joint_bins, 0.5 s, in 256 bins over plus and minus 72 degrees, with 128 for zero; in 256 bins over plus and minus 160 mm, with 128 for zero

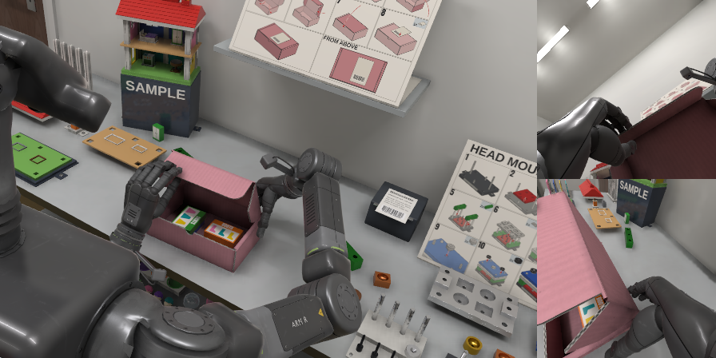R joints 67 22 -42 65 75 -82 -4, 591 -96 65, -36 22 -90, 74 65 -14, 96, tips 15 -10 124, 21 102 125, 4 103 126, -13 104 121, -28 102 104. L joints 29 26 -60 101 -113 -63 121, 510 60 168, 97 -13 19, 19 0 -98, 16, tips 14 -33 124, 21 -64 125, 4 -65 125, -12 -63 122, -27 -63 109. Torso joints 222. Base. Camera -232 -383 793, 78 25 -58, 39 -91 13

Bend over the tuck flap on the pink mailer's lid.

128 128 128 128 128 128 128 255 128 128 128 128 128 127 128 128 128 128 128 128 128 128 128 121 132 127 138 127 127 123 121 128 142 128 129 113 128 128 114 127 128 113 128 128 115 128 128 128 128 128
